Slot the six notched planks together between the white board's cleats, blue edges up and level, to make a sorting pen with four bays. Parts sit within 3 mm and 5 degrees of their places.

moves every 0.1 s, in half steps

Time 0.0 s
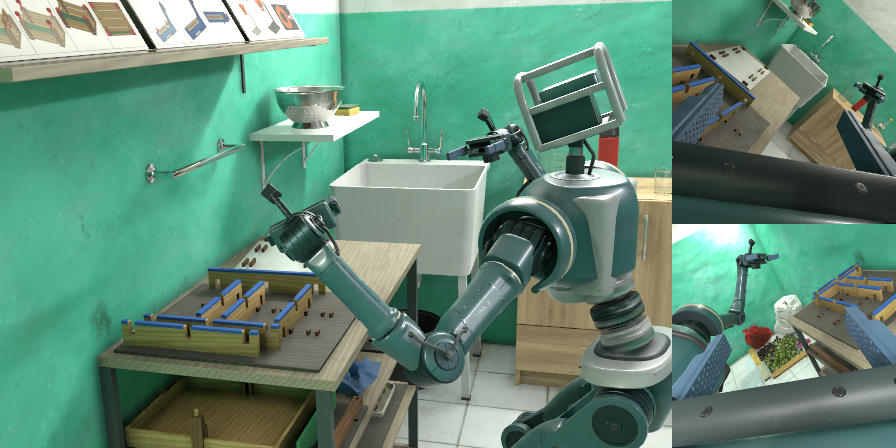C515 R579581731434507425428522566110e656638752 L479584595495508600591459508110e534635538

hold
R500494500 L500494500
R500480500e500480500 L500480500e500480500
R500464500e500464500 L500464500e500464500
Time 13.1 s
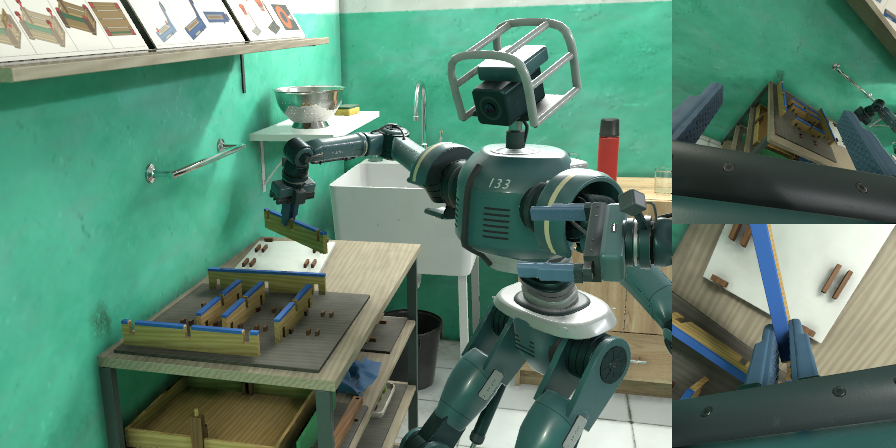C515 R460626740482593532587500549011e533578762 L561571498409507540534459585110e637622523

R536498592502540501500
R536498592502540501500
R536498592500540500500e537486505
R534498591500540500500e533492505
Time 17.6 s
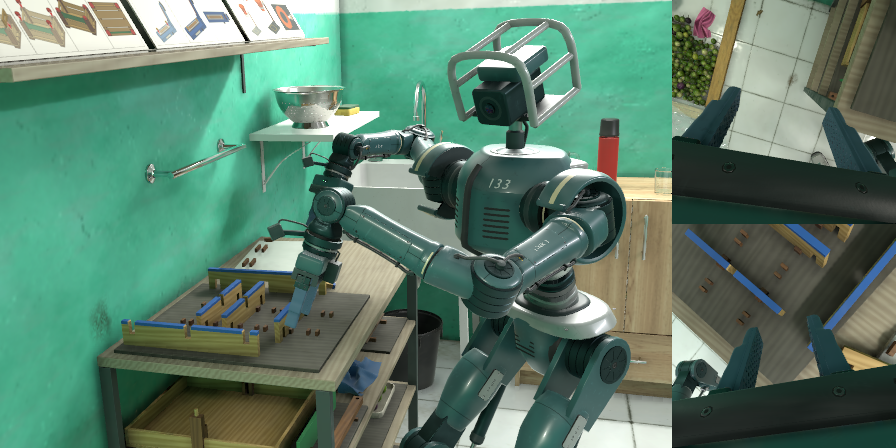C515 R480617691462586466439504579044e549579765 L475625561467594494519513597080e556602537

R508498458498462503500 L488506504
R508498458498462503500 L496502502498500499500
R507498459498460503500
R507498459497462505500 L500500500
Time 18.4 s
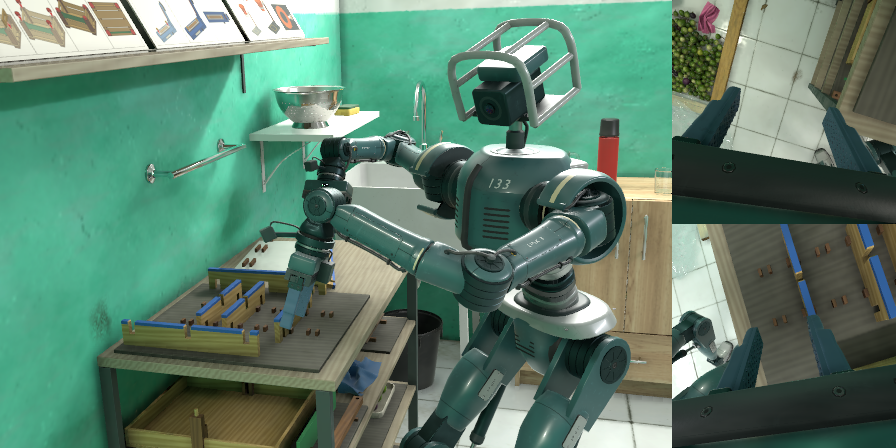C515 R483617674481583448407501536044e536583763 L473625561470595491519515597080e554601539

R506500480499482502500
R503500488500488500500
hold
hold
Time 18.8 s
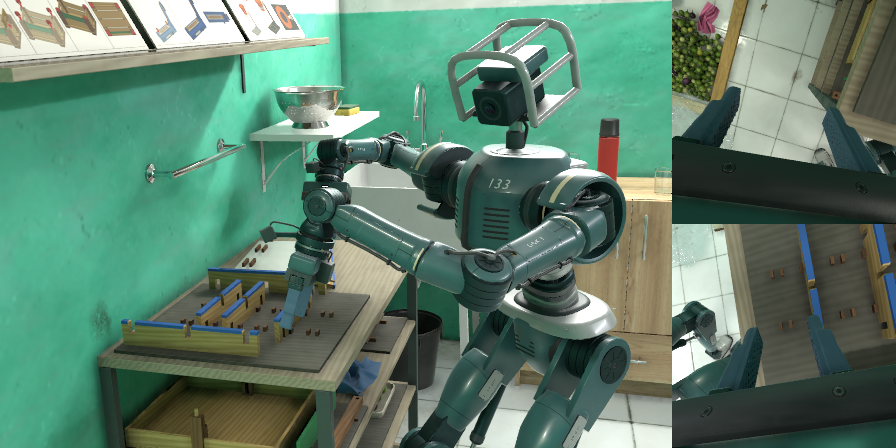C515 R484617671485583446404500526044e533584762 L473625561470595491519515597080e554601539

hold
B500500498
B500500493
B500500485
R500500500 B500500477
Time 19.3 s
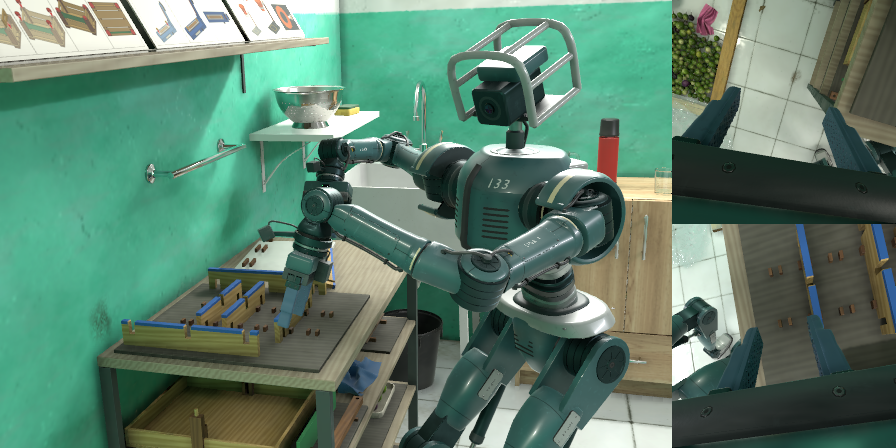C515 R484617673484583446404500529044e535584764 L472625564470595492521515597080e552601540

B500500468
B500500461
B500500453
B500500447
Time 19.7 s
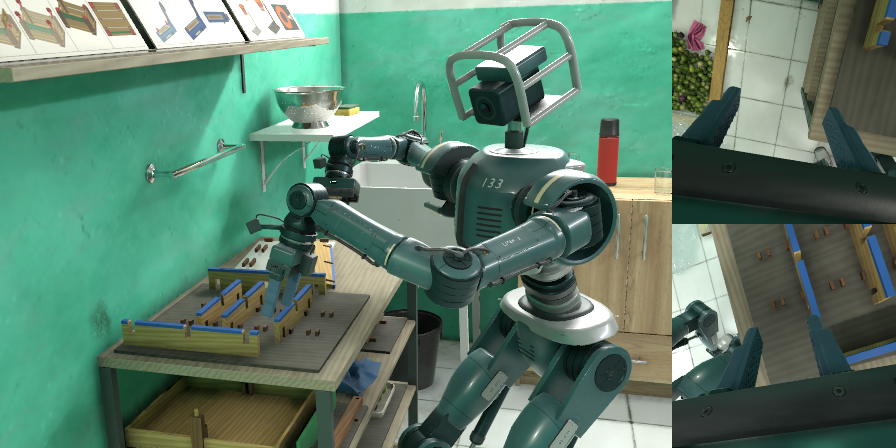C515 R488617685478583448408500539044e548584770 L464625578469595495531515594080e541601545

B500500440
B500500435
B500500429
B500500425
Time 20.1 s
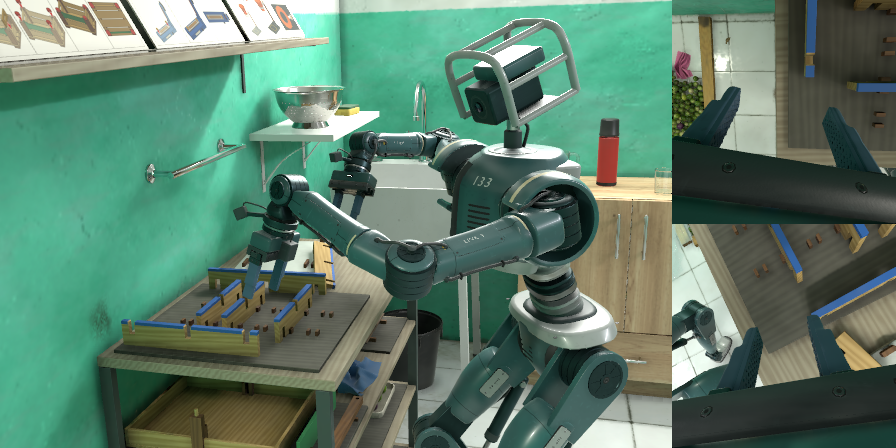C515 R497617704469583453417500555044e572584776 L453625603469595501548515586080e523601557

B500500421
B500500418
B500500415
B500500414
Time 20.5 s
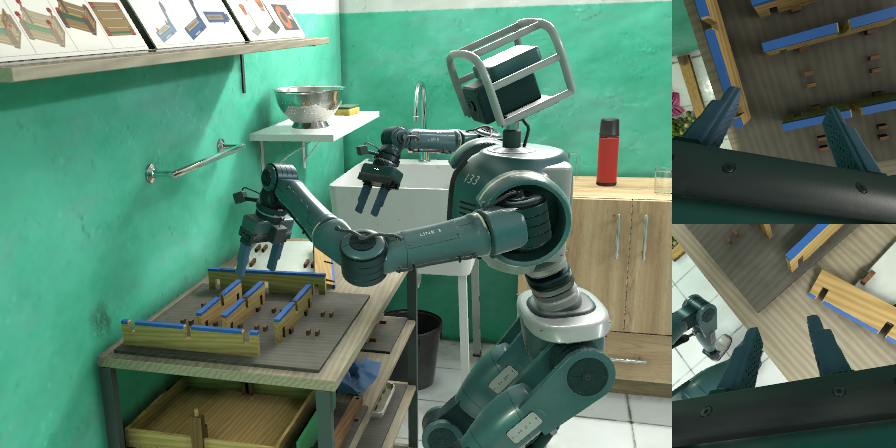C515 R514617726459583462432500573044e604584778 L448625638470595509567515573080e505601577

B501500413
B501501414
B500501415
B500500416
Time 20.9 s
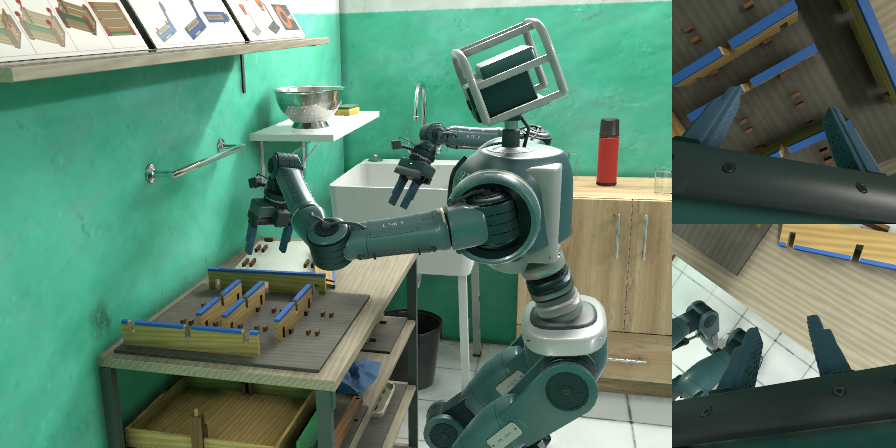C515 R537617744450583473452500588044e637584771 L450626675473595516583515554080e490601601

B500499418
B500500422
B500500426
B500500430
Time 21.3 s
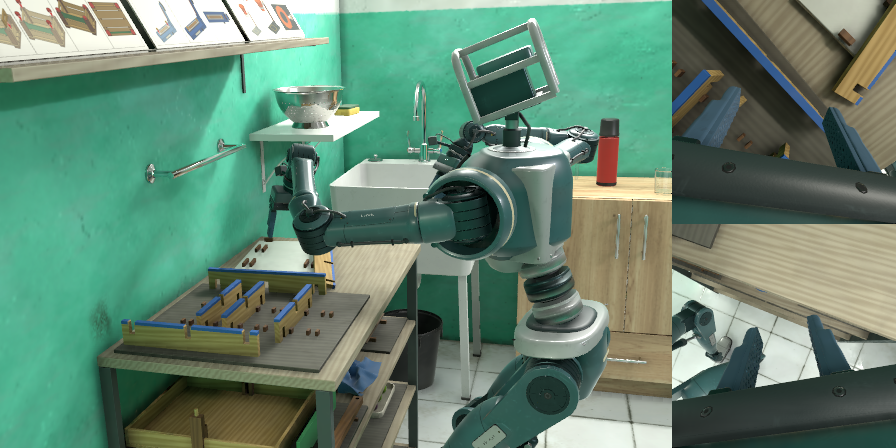C515 R561617754446583485474500597044e665584759 L461625708477595522593515533080e483601627

B500500435
B500500442
B500500448
B500500455
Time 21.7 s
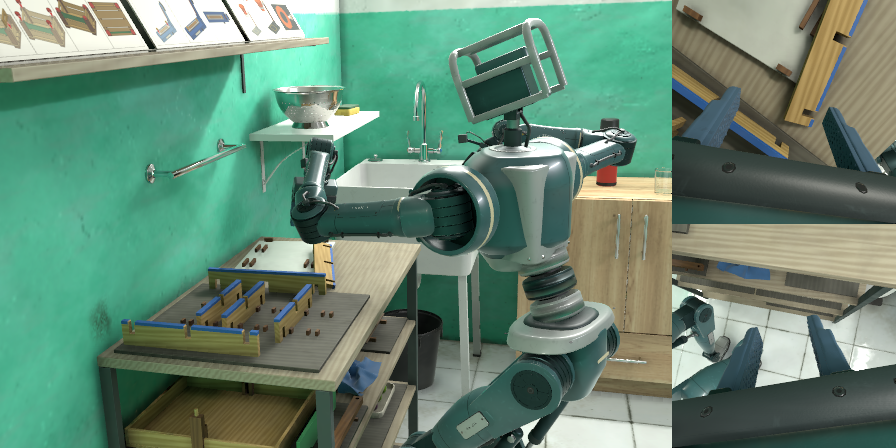C515 R581617759444583495491500600044e683584745 L474625730481595525597515517080e482601647

B500500462
B500500470
B500500478
B500500486
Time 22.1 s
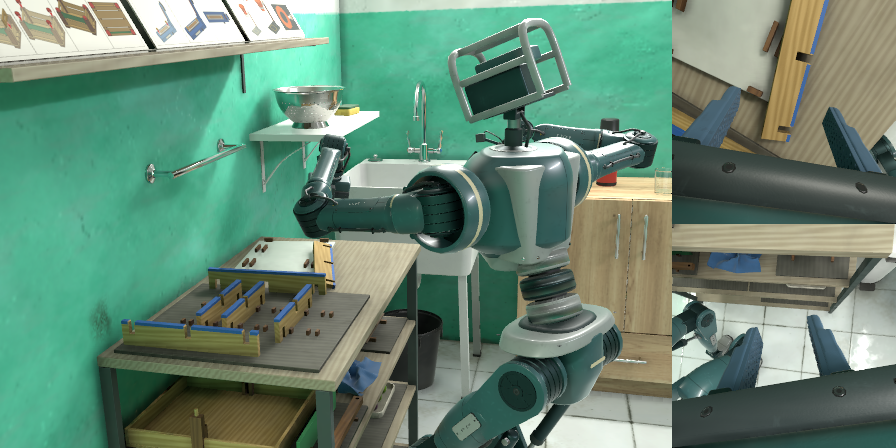C515 R591617760444583500500500600044e692584737 L483625741484595527599515507080e482601657

hold
hold
hold
L497522501501500503496
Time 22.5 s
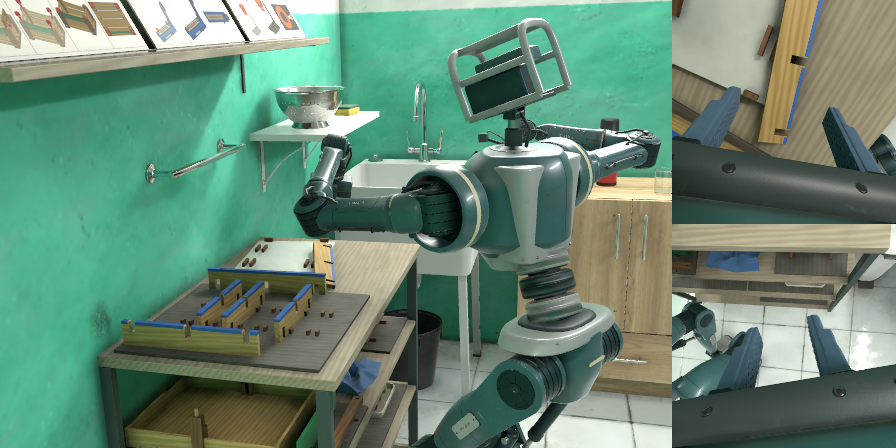C515 R592617760444583501501500600044e693584736 L484625742484595527599515506080e482601658

L494548501501500506500
L492576502502500508500
L489590502503500509500
L489596502505498510500
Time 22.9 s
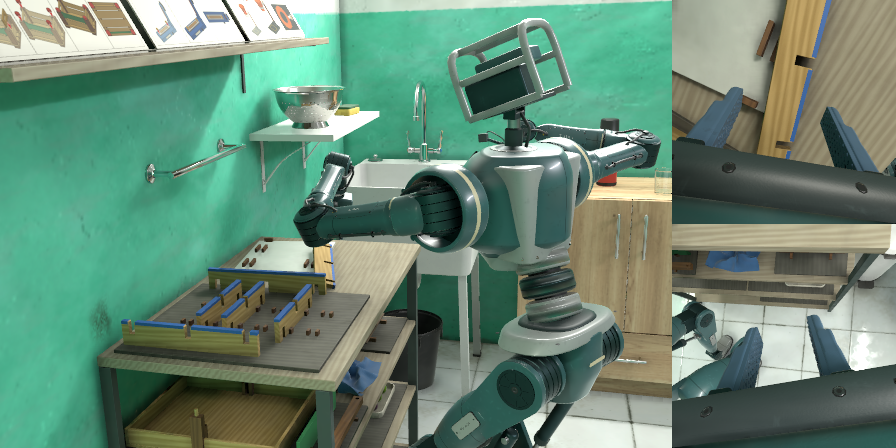C515 R592617760444583501501500600044e693584736 L482639742479594528598520507076e482607656

L489592502503498509500
L493576500502500508500
L496560500501500506500
L497544501
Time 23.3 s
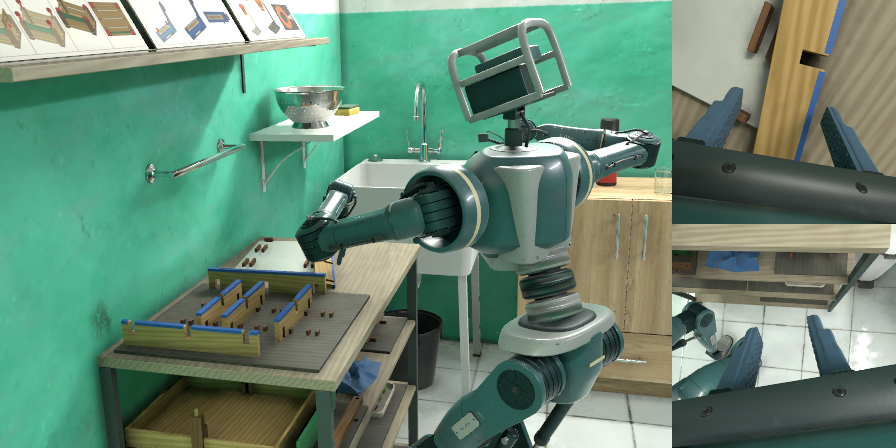C515 R592617760444583501501500600044e693584736 L480656743473592530596526508076e483615653

L499538502502500501500
L502534501
L500528500
L500516500
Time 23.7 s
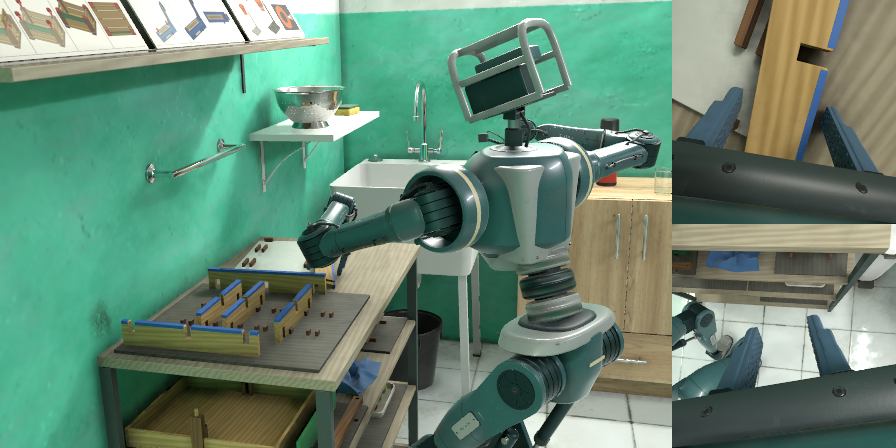C515 R592617760444583501501500600044e693584736 L480662743473591530596526508076e484618653

hold
hold
L500508500499500502460
L500508500499500502460
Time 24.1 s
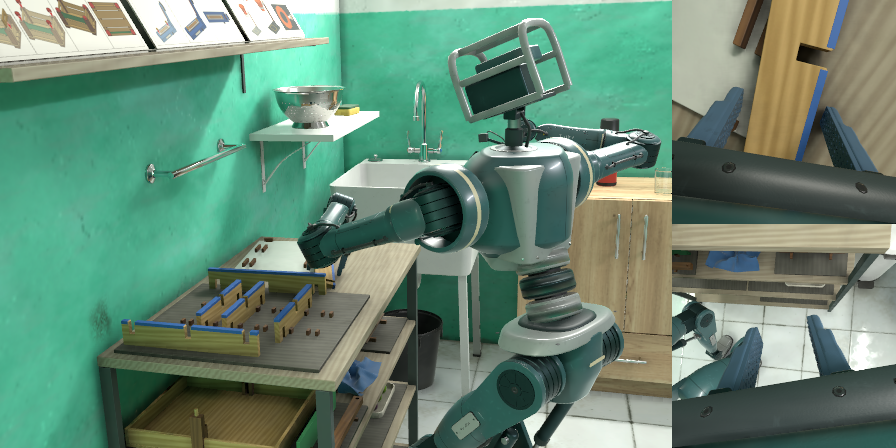C515 R592617760444583501501500600044e693584736 L481663743473591531596526507071e484618653

L496508500499500502460
L494506498499500502460
L497504498500500500490
L497504498500498500490
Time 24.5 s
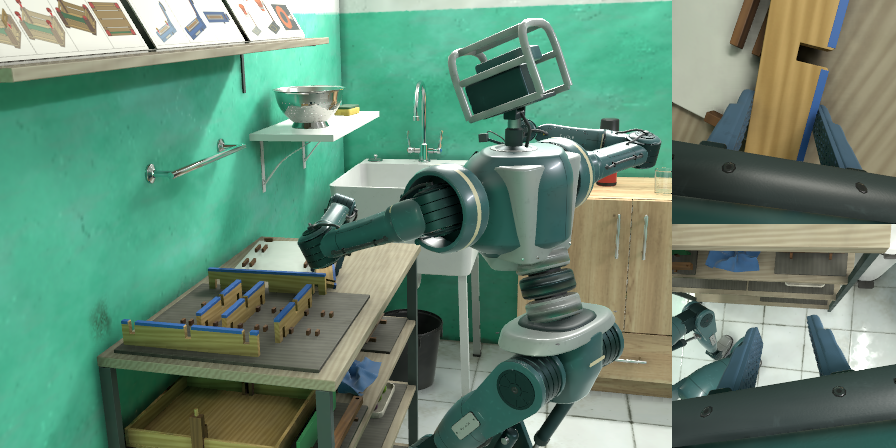C515 R593617760444583501501500600044e693584736 L480663743473591531596526507056e484618652

L497504498500498500490
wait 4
L498486499
L497464498
L497436501500500500500
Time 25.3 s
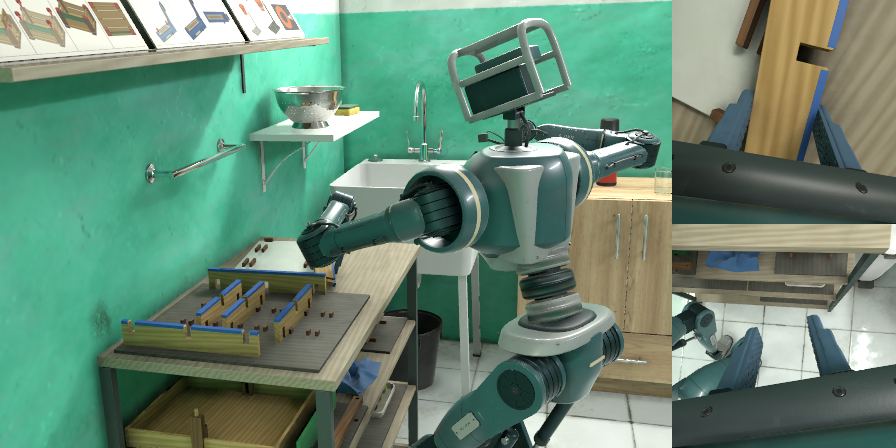C515 R592617760444583501501500600044e693584736 L480660743473591530596526508056e484617653

L500418500
L502400501
L500390500
L505392496502494497500
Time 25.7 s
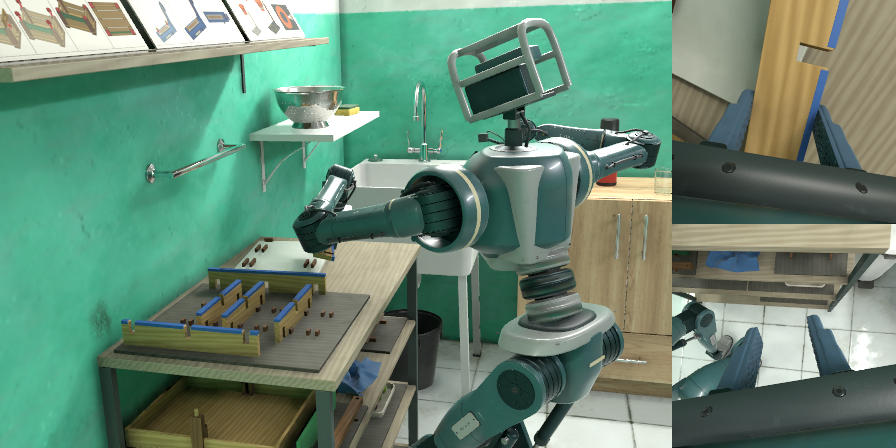C515 R592617760444583501501500600044e693584736 L480641743473591530596526508056e482608654

L509410489505488492500e496468507
L517444480508480484500e494494494
R496500500 L522476474511474479500
R477498495493502500500 L525492469511470476500
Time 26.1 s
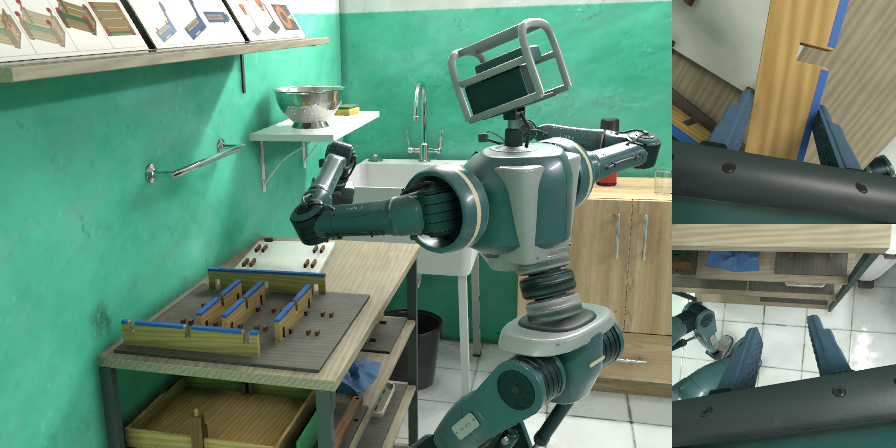C515 R592617760444583501501500600044e693584736 L483628739478592532596515522056e480605653

R454496490483504501500 L525492469511470476500
R428496482474508500500 L526494471511470476500
R407494478468510501500 L526494471512470477500
R393494474466510502500 L527492470512470477500
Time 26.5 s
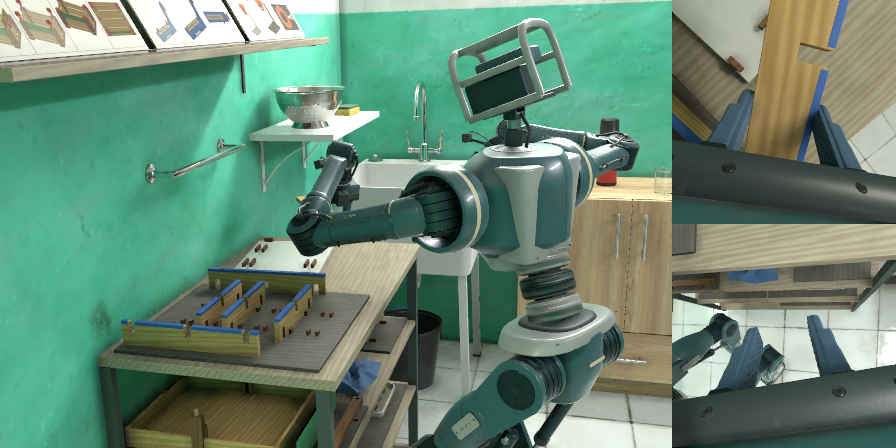C515 R578616757443582489506517598044e681588750 L489626733486592537590496543056e479610648

R388492475463510502500 L527492470511470476500
R384490473461512501500 L526492471511470476500
R386490474461512501500e393522555 L525492473512470477500
R386490474463512502500 L523492472512470477500
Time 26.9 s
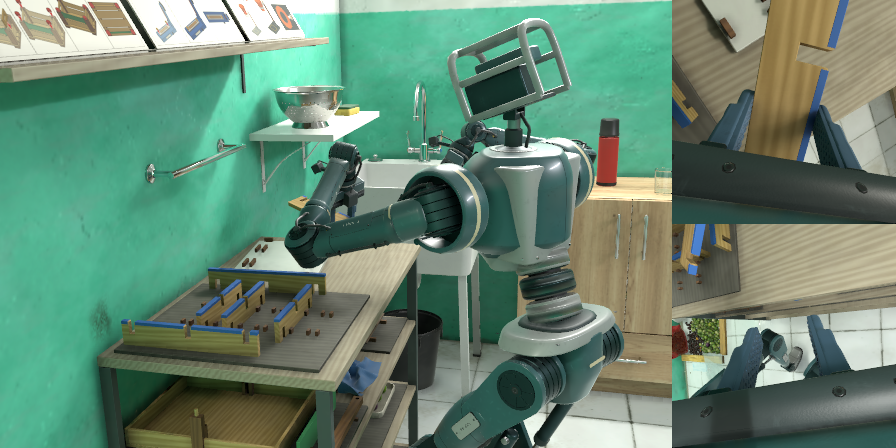C515 R554614751442576472513543589044e658595765 L494625727493590543576477560056e478615643

R386488474462512504500 L523490472511470476500
R386488474462512504500 L525490473511470476500
R385488475461512501500 L525492473512472477500
R385488475461510501500 L521492475511474479500
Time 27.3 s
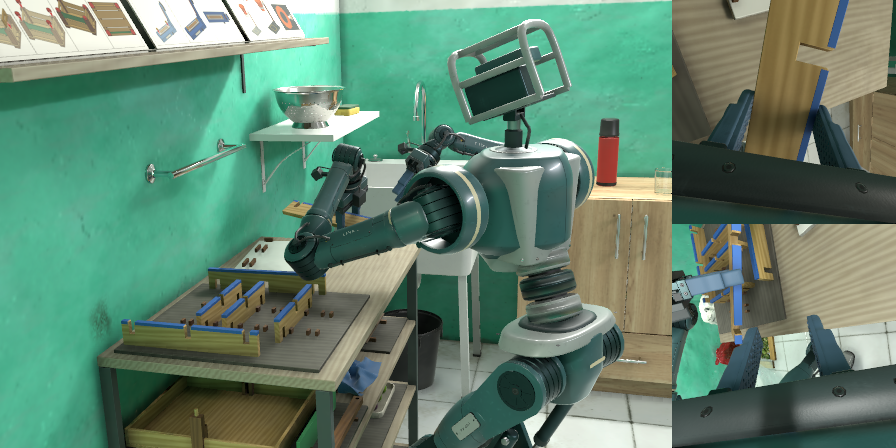C515 R531611745438566457519566573044e636599770 L499623721498587550556460572056e478620638

R387488477463512502500 L517492478510476480500
R396490480465512503500 L514494483507482485500
R408490483469510504500 L510496488505488492500
R431492489477508502500 L506498494502494497500
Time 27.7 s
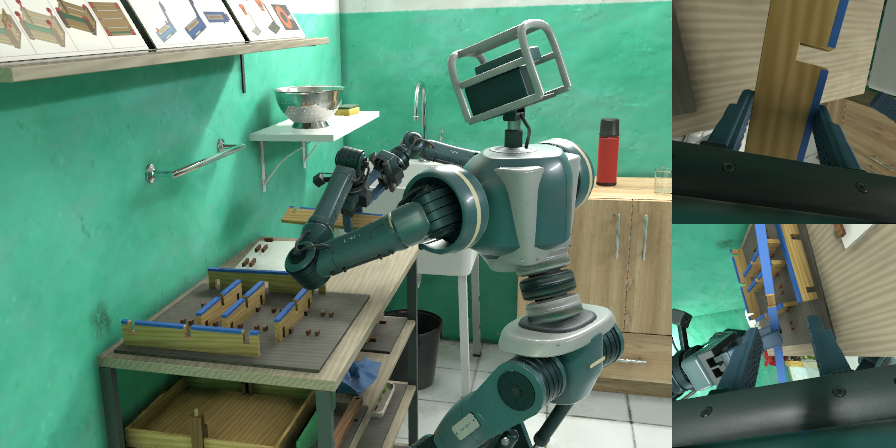C515 R509609741434553446523582552044e617603769 L502622717500584555541450576056e478623634

R452494493484506502500 L503500499501498498500
R475496498
hold
L500498500
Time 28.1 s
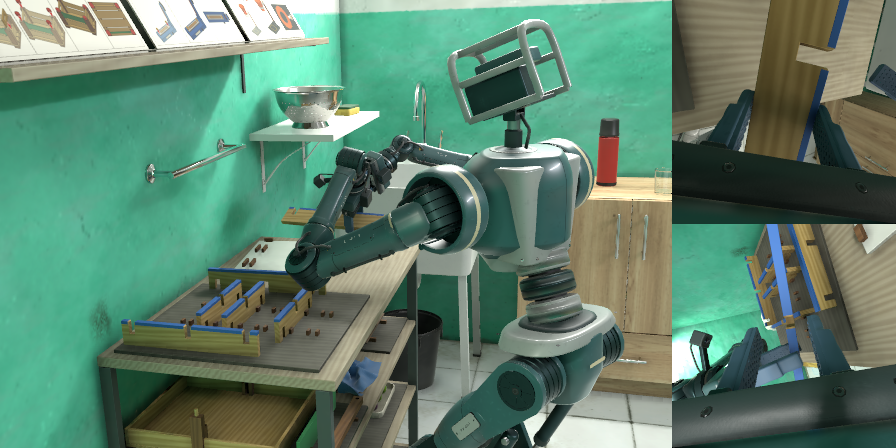C515 R502608739433548444524586546044e611604768 L503622717500583555540450576056e478624634

hold
hold
hold
R502500501
hold
R502500501
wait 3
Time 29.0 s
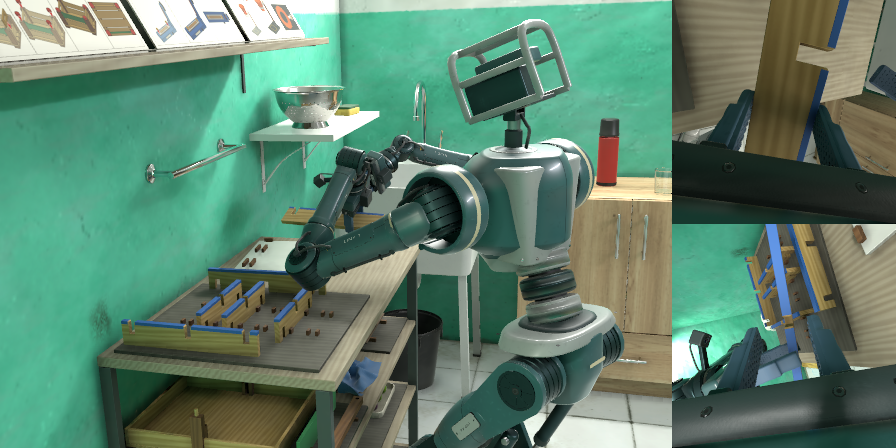C515 R502608740432548444523586546044e612604768 L503622717500584555540450576056e478624634

R488510490498502499500
R474520478
R463528469498502496500
R460532467499502494500
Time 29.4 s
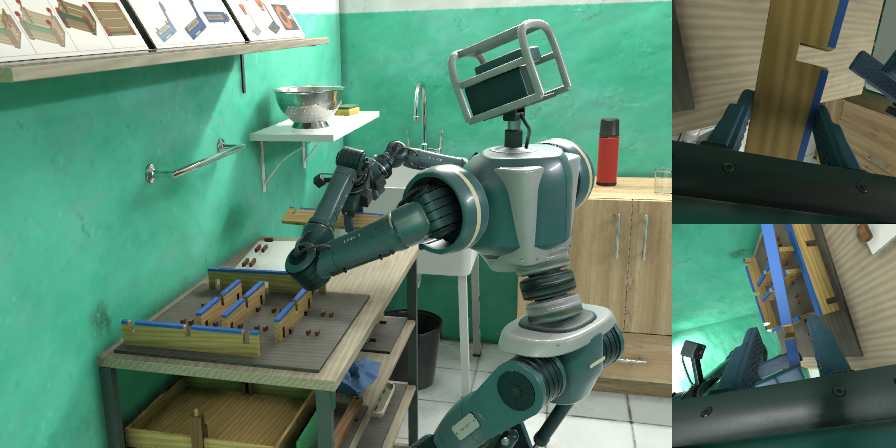C515 R497612735433549444526586544044e608605767 L503622717500584555540450576056e478624634

R461530468
R466524471
R470522476
R472522477
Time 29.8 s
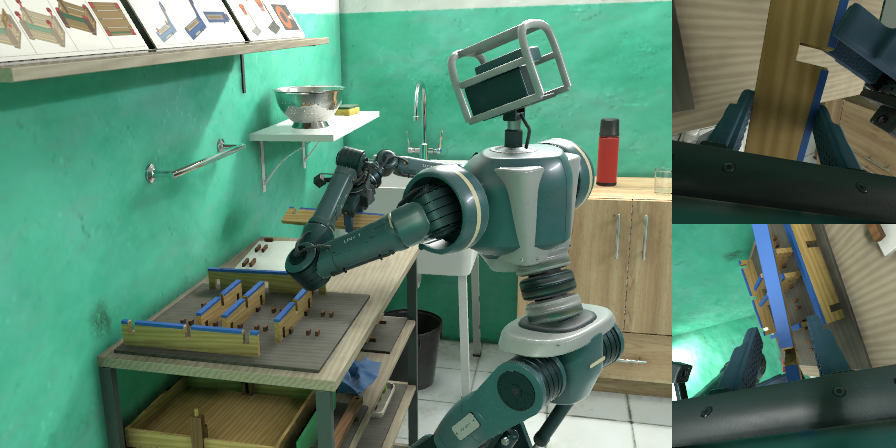C515 R490618729433550445527586544044e601607764 L503622717500584555540450576056e478624634

R475518479
R481514485
R489506491
hold
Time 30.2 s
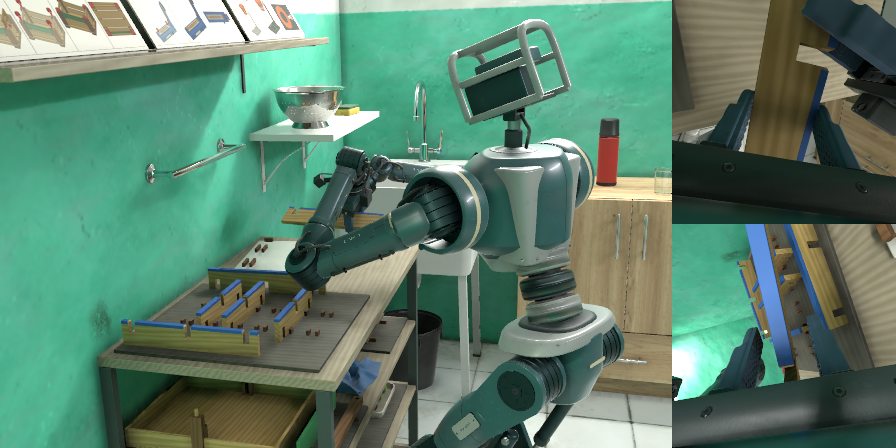C515 R486620727433550445527585545044e597608762 L503622717500584555540450576056e478624634

hold
R500500500500500500460
R500500500500500500460
R500500500500500500460
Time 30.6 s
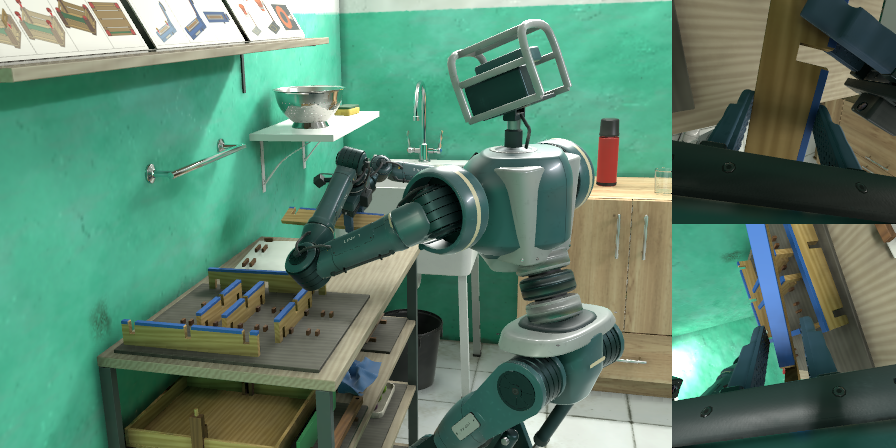C515 R486620727433550445527585545027e597608762 L503622717500584555540450576056e478624634

hold
hold
hold
hold
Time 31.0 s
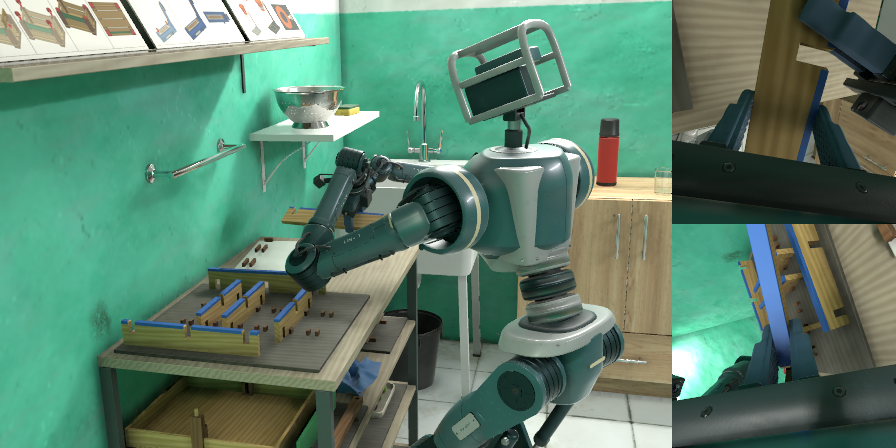C515 R486620727433549445526586544012e597608762 L503622717500583556540449576056e478624634

hold
L498500499499500502529
hold
hold
hold
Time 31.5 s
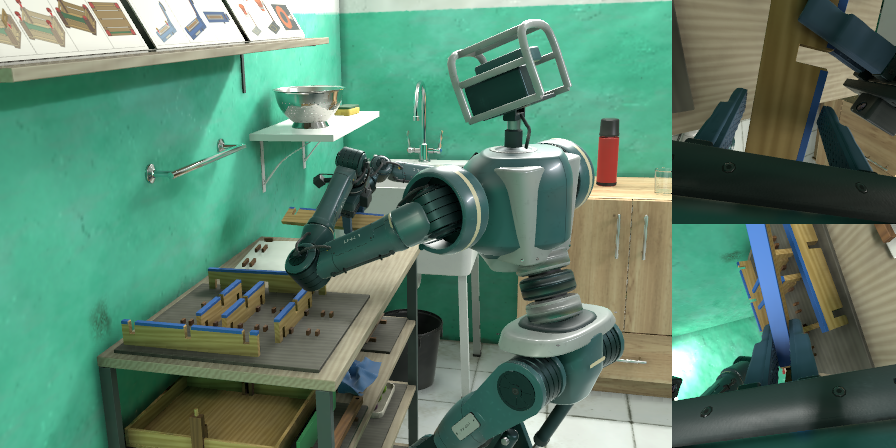C515 R486620727433550445527585545012e597608762 L503622717500583556540449576073e478624634

hold
hold
L501498498
L500482488e493484496
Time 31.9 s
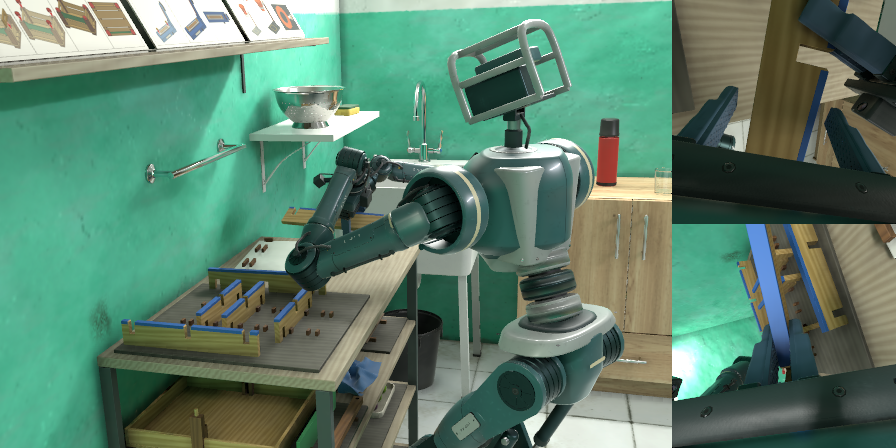C515 R486620727433550445527585545012e597608762 L503622717500583555540449576085e478624634

L500460474e481460485
L499440454499500502500e466430468
L500434438496502502500e460414455
L495456416490506508500e464418431
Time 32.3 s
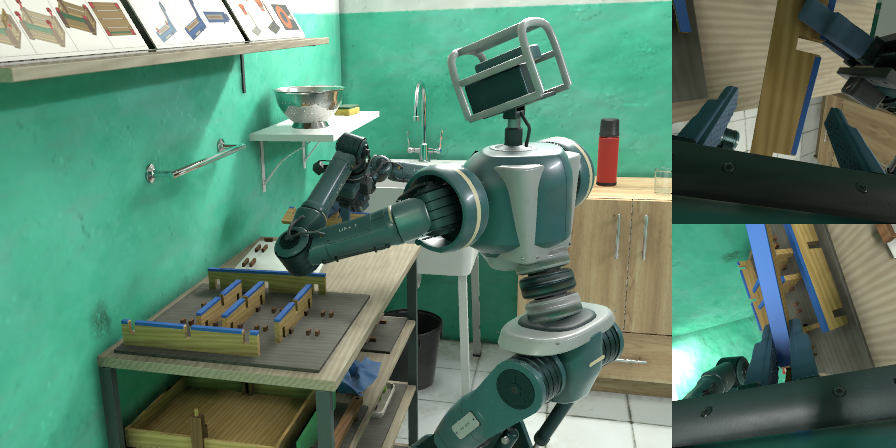C515 R486620727433550445527585545012e597607762 L503611708499584555541450577085e472611628

R502500501500502500500 L489486395482510512500e474434412
R501500510504506498500 L480506384477512516500e485442398
R499504521509512494500 L471512383477512516500e496454388
R500506533514518490500 L461512387477512516500e505474389
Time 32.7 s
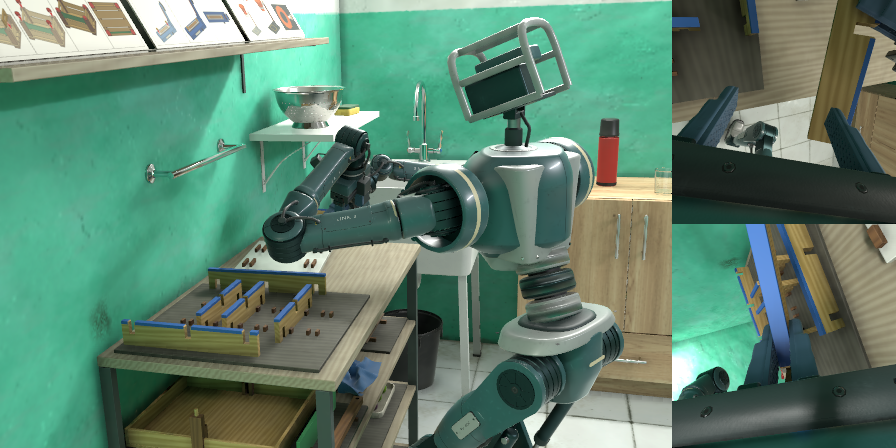C515 R486621729432552449530584546012e598606763 L499610686493590544551466579085e469599608

R503508540517524489500 L452512390479512517500e517484389
R504508545519528489500 L444508395485510519500e532476373
R503508547522530488500 L437506399492510523500
R504508545523532486500 L431504405498510525500
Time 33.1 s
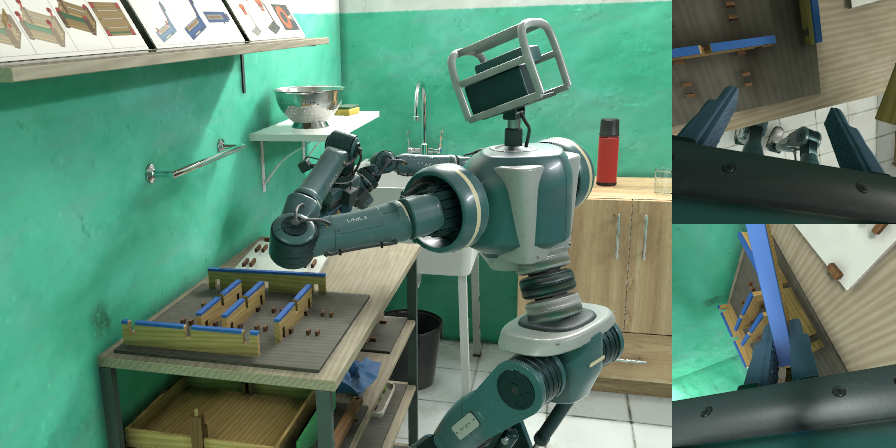C515 R487622738428564471546574549012e600598765 L488611664483592535561482577085e476594581

R505508544521532485500 L424504411503510525500
R508506543521530485500 L421502416504510527500
R509506541521530485500 L419500419503510525500
R508506539521530485500 L421498427502508523500
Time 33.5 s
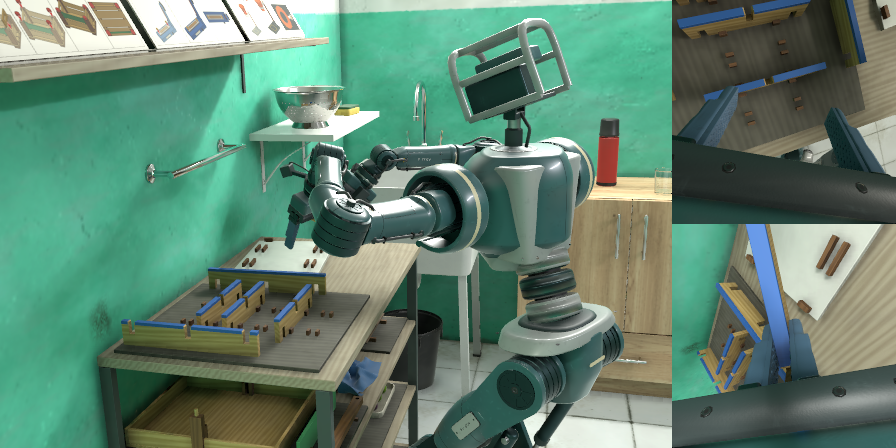C515 R488624747432573498564561547012e599589765 L472612646469587538569493572085e500579552

R509506537521530485500 L429498440503508521500
R512504536523532486500 L446498455502506516500
R513504535521532485500 L463498469501504510500
R515506531512530482500 L482500484
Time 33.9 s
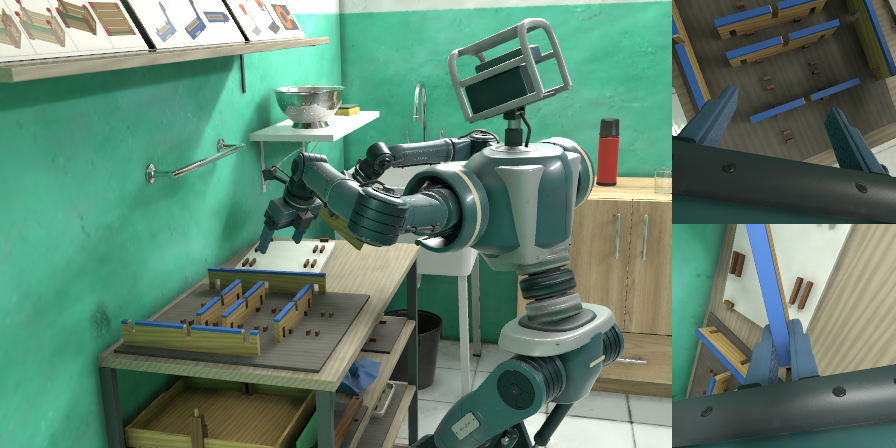C515 R490625755442578525579547539012e594584763 L461611636462583541572500569085e513574546

R519508529502528475500 L494500494
R522506529496530473500
R523506524494530472500
R523504520494530472500
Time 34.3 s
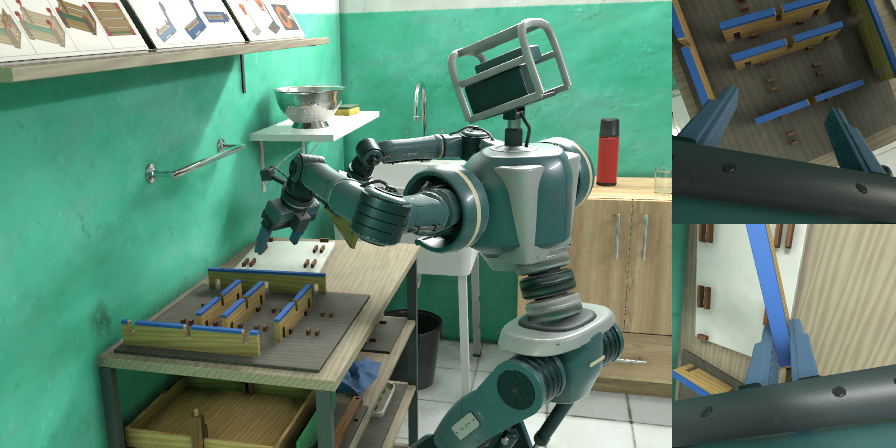C515 R495626761463587534593531520012e588580759 L460611635461583541572500569085e513574545

R525504516496530473500
R526504512496530473500
R528504509496528473500
R526502505495526475500
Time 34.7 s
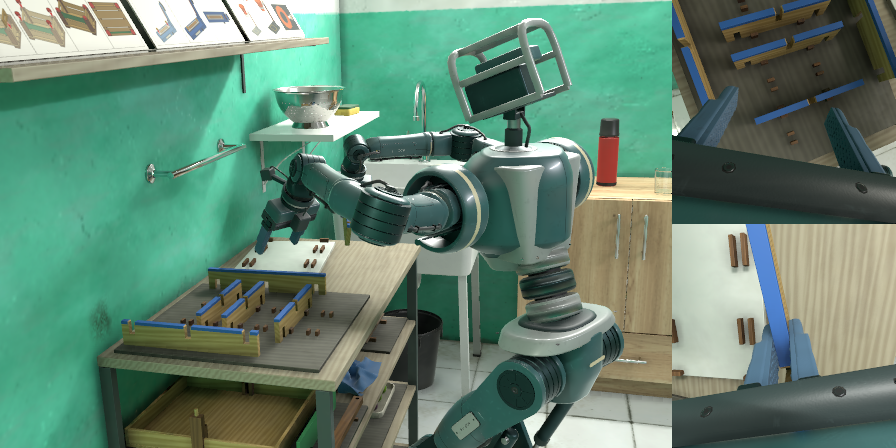C515 R500627763488593536599513498012e581579754 L460611635461583541572500569085e513574545

R524500504495524478500
R518498502496518483500
R512498500498512489500
hold
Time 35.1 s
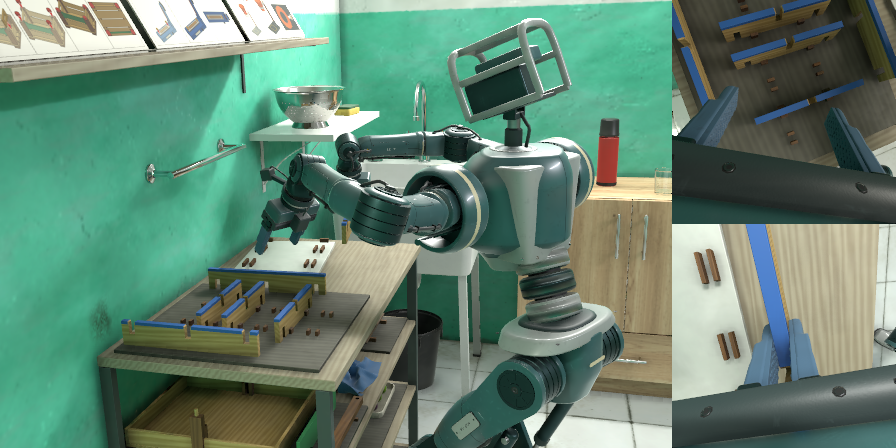C515 R504627764505594534599501485012e576579750 L460611635461583541572500569085e513574545

hold
hold
R502500501
R503500502
R506500506500502500500 B500500502
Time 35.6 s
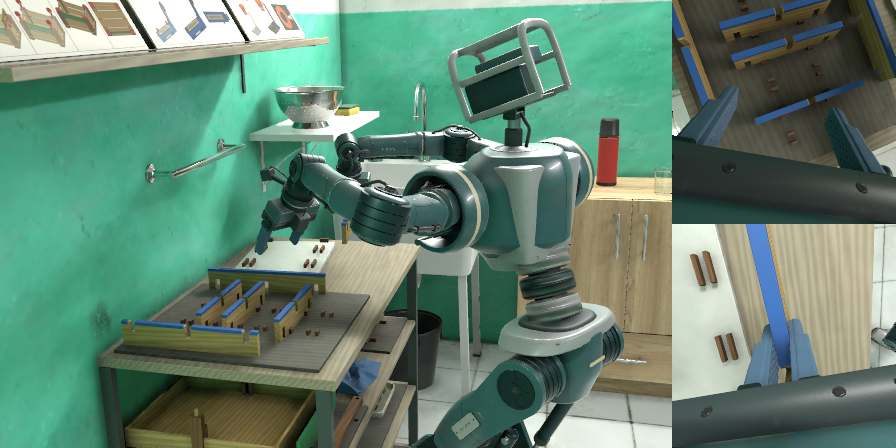C515 R505627764505594534599500484012e576579750 L460611635461583541572500569085e513574545

R507500507 B500500504
R510500507500502500500 B500500506
R512500508500502500500 B500500508
R514498511500504500500 B500500509
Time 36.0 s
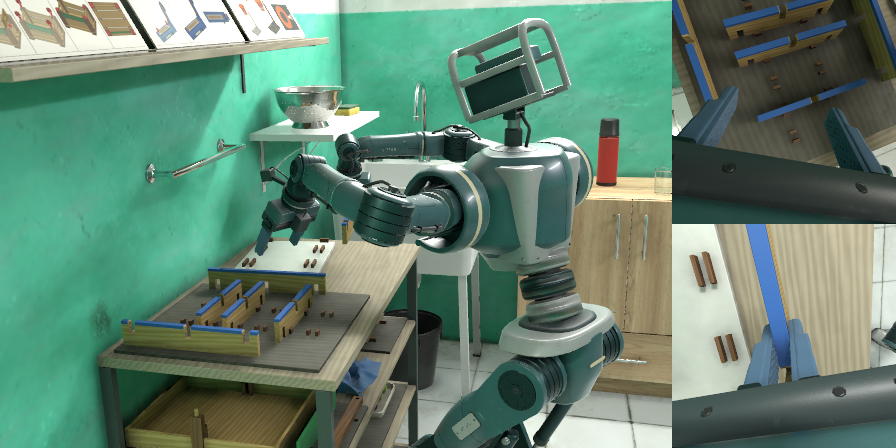C515 R505627764505594534599500484012e576579751 L460611633461583540571500570085e515574544

R517498514500506500500 B500500511
R522500514500506500500 B500500512
R523500515500504500500 B500500513
R526498519500506500500 B500500514
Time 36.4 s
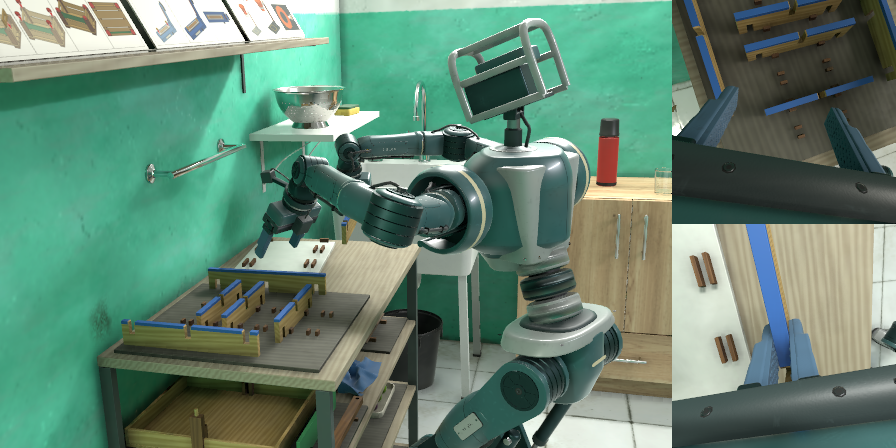C515 R505627764505594534599500484012e576578754 L460611628459583539569500572085e518574541

R526498519500506500500 B500500516
R527500520501506498500 B500500517
R531500522501508498500 B500500518
R532500523498508499500 B500500519
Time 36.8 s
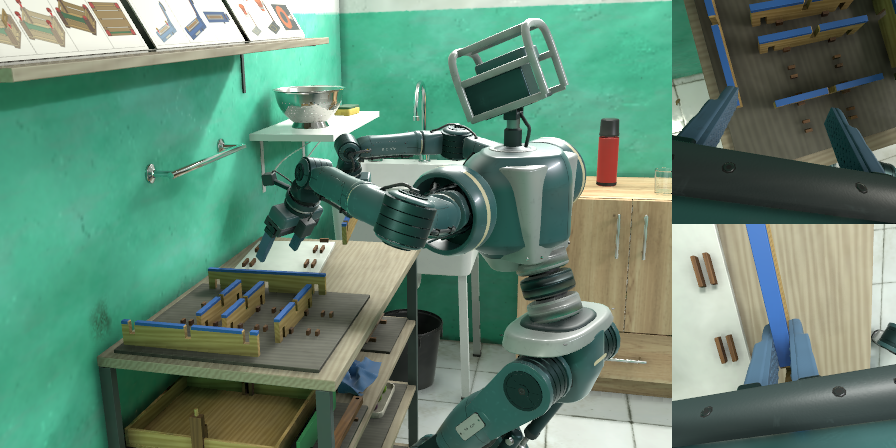C515 R505627764506594534599500484012e576578756 L461611621457583537565500576085e523574538

R535498527498508499500e527494520 B500500520
R536498526500508500500e534490522 B500500521
R538498527500510500500 B500500522
R538500527500510500500 B500500523
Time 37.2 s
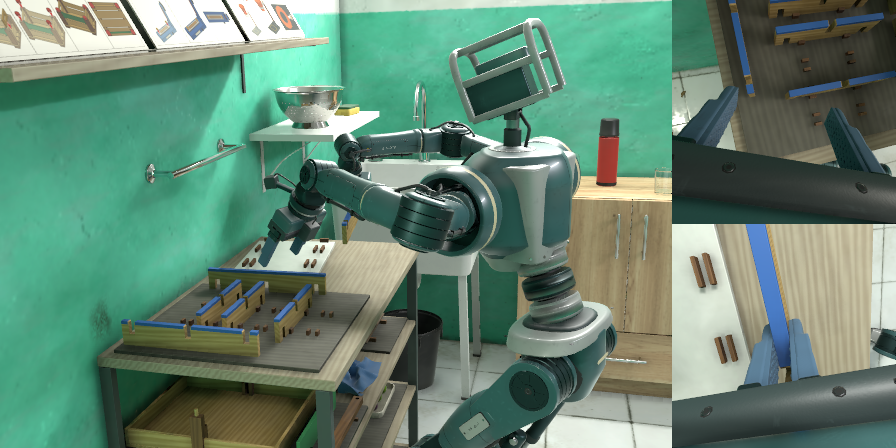C515 R505627764506594534599500484012e575577760 L463611613455583534561500580085e530574534

R538500529500510500500 B500500523
R540498531500510500500 B500500524
R541498532500510500500 B500500524
R543498530500510500500 B500500525
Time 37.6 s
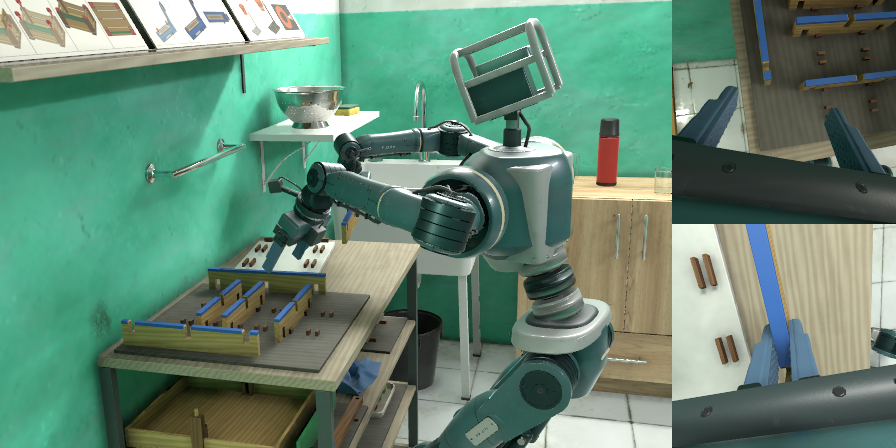C515 R505627764506594534599500483012e574577763 L466611604453583531555500584085e538574529

R544500531500510500500 B500500525
R544500531500510500500 B500500526
R543500533501510498500 B500500526
R543498533501510498500 B500500526
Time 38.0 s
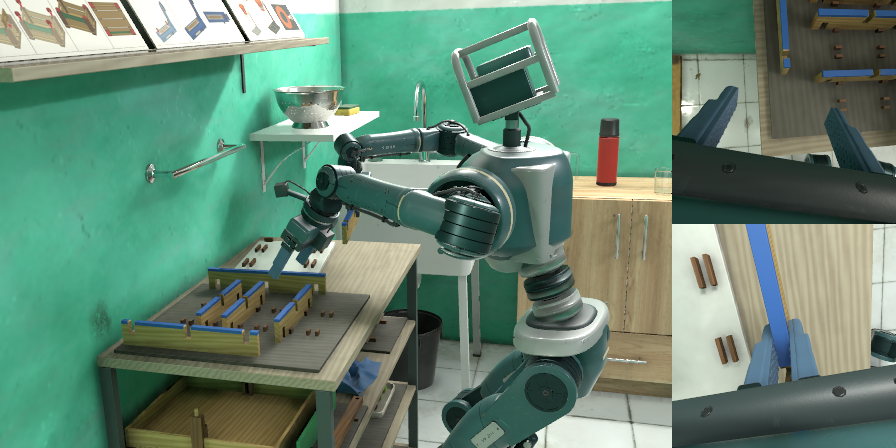C515 R505627764505594534599501483012e573577767 L469611596451583528549500587085e547574525

R544498531500510500500 B500500526
R543498530500510500500 B500500526
R541498532498510499500 B500500525
R541498532498510499500 B500500525
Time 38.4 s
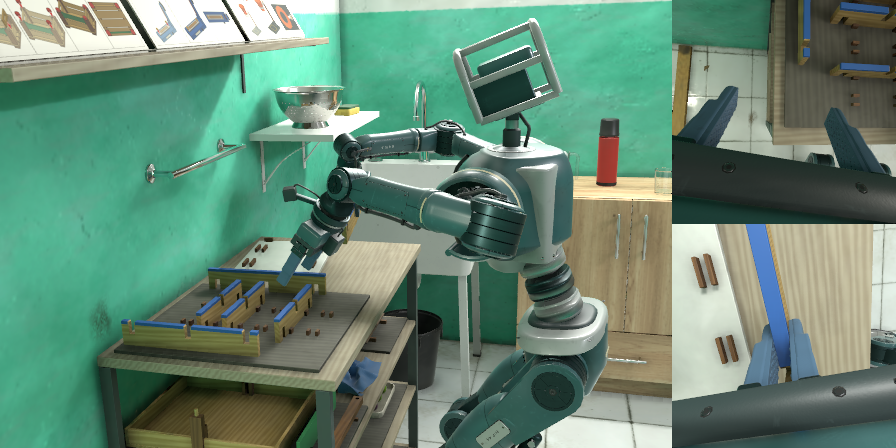C515 R504627764506594534599500484012e572578770 L473611585449583523542500591085e556574522

R543500530500510500500 B500500525
R541498529500510500500 L500500500 B500500524
R539498528500510500500 B500500523
R538498529500510500500 B500500523
